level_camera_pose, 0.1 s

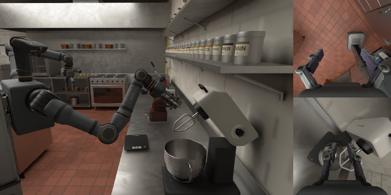R 152 262 897, 80 59 -12, 39 -66 -64, 33. L -594 283 1384, 0 100 0, 70 0 -71, 106. Camera 1546, 0 25 97, 100 0 0
R538565474580559488539434436033 L352571596500600500570500429106

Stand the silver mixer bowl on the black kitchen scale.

R536577475576565495538450422033
